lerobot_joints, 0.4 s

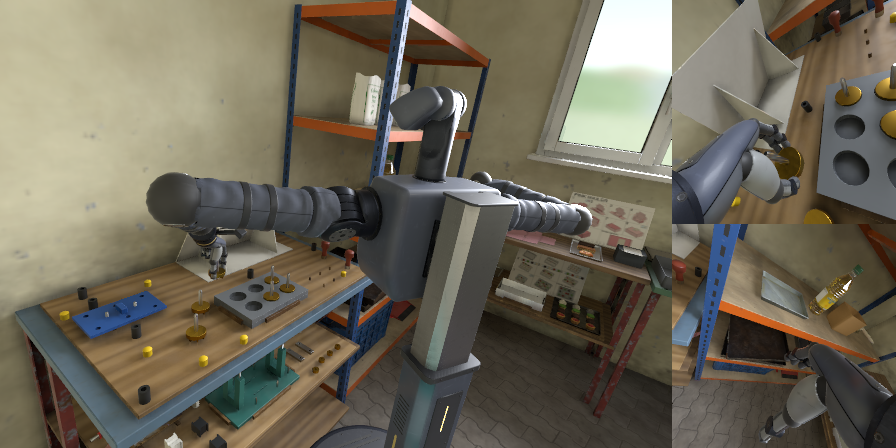R joints 101 107 -93 129 -100 63 -158, 391 -430 230, 0 0 -100, 100 5 0, 96, tips 15 -12 123, 21 106 124, 4 106 125, -13 107 122, -28 104 102. L joints 41 103 -67 116 97 -26 -15, 402 438 107, 1 0 -100, -92 40 -1, 43, tips 15 -18 124, 24 -76 125, 6 -76 125, -10 -43 56, -22 -42 51. Torso joints 715. Base. Camera -585 569 632, 84 -44 -33, -42 -90 12
{"right_j1.pos": 101.1, "right_j2.pos": 107.0, "right_j3.pos": -92.7, "right_j4.pos": 128.6, "right_j5.pos": -100.5, "right_j6.pos": 63.1, "right_j7.pos": -158.5, "right_grip.pos": 100, "right_thumb_x.pos": 15.0, "right_thumb_y.pos": -12.0, "right_thumb_z.pos": 123.1, "right_index_x.pos": 21.1, "right_index_y.pos": 105.6, "right_index_z.pos": 124.2, "right_middle_x.pos": 4.0, "right_middle_y.pos": 106.3, "right_middle_z.pos": 125.3, "right_ring_x.pos": -12.5, "right_ring_y.pos": 106.7, "right_ring_z.pos": 121.6, "right_little_x.pos": -28.1, "right_little_y.pos": 104.4, "right_little_z.pos": 102.2, "left_j1.pos": 41.2, "left_j2.pos": 102.8, "left_j3.pos": -67.1, "left_j4.pos": 116.4, "left_j5.pos": 96.9, "left_j6.pos": -26.3, "left_j7.pos": -14.6, "left_grip.pos": 45, "left_thumb_x.pos": 15.1, "left_thumb_y.pos": -17.7, "left_thumb_z.pos": 124.2, "left_index_x.pos": 23.9, "left_index_y.pos": -76.1, "left_index_z.pos": 125.5, "left_middle_x.pos": 6.0, "left_middle_y.pos": -76.0, "left_middle_z.pos": 125.3, "left_ring_x.pos": -10.1, "left_ring_y.pos": -43.2, "left_ring_z.pos": 55.9, "left_little_x.pos": -21.8, "left_little_y.pos": -41.7, "left_little_z.pos": 51.1, "t1.pos": 714.8, "forward.pos": 0.0, "left.pos": 0.0, "turn_left.pos": 0.0}

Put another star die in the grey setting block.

{"right_j1.pos": 101.0, "right_j2.pos": 107.0, "right_j3.pos": -92.7, "right_j4.pos": 128.7, "right_j5.pos": -100.5, "right_j6.pos": 63.1, "right_j7.pos": -158.5, "right_grip.pos": 100, "right_thumb_x.pos": 14.9, "right_thumb_y.pos": -12.0, "right_thumb_z.pos": 123.1, "right_index_x.pos": 21.1, "right_index_y.pos": 105.6, "right_index_z.pos": 124.2, "right_middle_x.pos": 3.9, "right_middle_y.pos": 106.3, "right_middle_z.pos": 125.3, "right_ring_x.pos": -12.6, "right_ring_y.pos": 106.7, "right_ring_z.pos": 121.6, "right_little_x.pos": -28.2, "right_little_y.pos": 104.3, "right_little_z.pos": 102.2, "left_j1.pos": 43.0, "left_j2.pos": 109.7, "left_j3.pos": -76.9, "left_j4.pos": 128.3, "left_j5.pos": 110.0, "left_j6.pos": -22.8, "left_j7.pos": -41.0, "left_grip.pos": 30, "left_thumb_x.pos": 16.1, "left_thumb_y.pos": -36.6, "left_thumb_z.pos": 120.3, "left_index_x.pos": 22.7, "left_index_y.pos": -65.5, "left_index_z.pos": 123.3, "left_middle_x.pos": 6.1, "left_middle_y.pos": -66.3, "left_middle_z.pos": 122.5, "left_ring_x.pos": -10.4, "left_ring_y.pos": -42.6, "left_ring_z.pos": 56.1, "left_little_x.pos": -21.3, "left_little_y.pos": -41.3, "left_little_z.pos": 51.5, "t1.pos": 714.8, "forward.pos": 0.0, "left.pos": 0.0, "turn_left.pos": 0.0}
